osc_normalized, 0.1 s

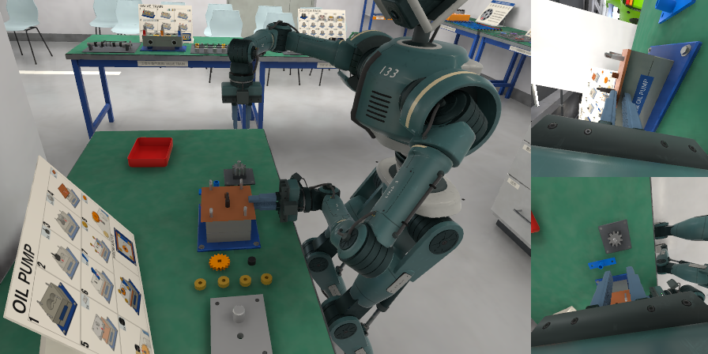R 434 -161 210, -1 0 -100, -100 0 1, 26. L 421 51 75, 100 -2 -2, -2 1 -100, 12. Base. Camera 526 830 638, -15 -84 -52, -99 14 4

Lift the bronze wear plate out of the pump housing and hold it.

[0.000, 0.000, 0.000, 0.000, 0.000, 0.000, 0.54, 0.000, 0.000, 0.000, 0.000, 0.000, 0.000, 1.00, 0.000, 0.000, 0.000]
